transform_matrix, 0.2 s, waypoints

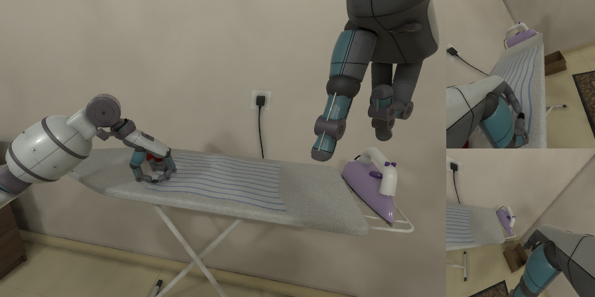R 641 48 1183, 0 0 -100, 100 0 0, 83, tips 21 -14 152, 22 126 154, 8 54 93. L 537 553 900, -1 0 -100, -97 26 0, 5, tips 24 -38 133, 27 -74 136, 8 -54 85. Camera 352 -84 1267, 52 77 -37, 83 -55 4
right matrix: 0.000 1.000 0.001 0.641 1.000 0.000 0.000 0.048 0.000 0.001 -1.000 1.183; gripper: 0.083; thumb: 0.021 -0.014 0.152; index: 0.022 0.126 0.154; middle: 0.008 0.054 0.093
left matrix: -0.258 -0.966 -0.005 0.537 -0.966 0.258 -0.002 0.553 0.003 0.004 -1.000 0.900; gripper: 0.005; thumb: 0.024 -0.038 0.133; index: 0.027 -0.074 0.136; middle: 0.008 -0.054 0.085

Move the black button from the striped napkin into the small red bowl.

right matrix: -0.001 1.000 0.001 0.641 1.000 0.001 0.000 0.048 0.000 0.001 -1.000 1.183; index: 0.022 0.130 0.153; middle: 0.008 0.055 0.093
left matrix: -0.258 -0.966 -0.005 0.537 -0.966 0.258 -0.002 0.553 0.004 0.004 -1.000 0.924; gripper: 0.000; thumb: 0.024 -0.042 0.132; index: 0.028 -0.070 0.134; middle: 0.009 -0.055 0.082
